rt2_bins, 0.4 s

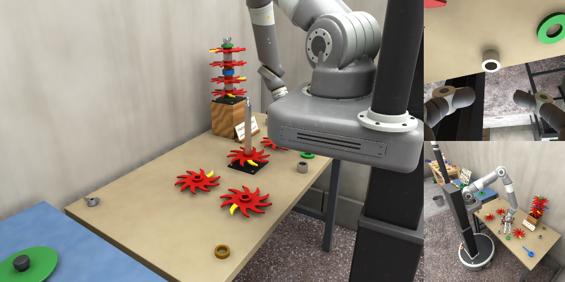R 248 -324 115, -48 16 -86, -39 -92 4, 50, tips 0 -38 159, 30 124 157, 0 35 162, -30 124 157. Base. Camera -100 721 601, 53 -75 -41, -83 -56 -6

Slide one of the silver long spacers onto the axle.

0 123 130 102 128 129 120 171 128 128 128 128 128 128 128 128 128 128 128 128 128 128 128
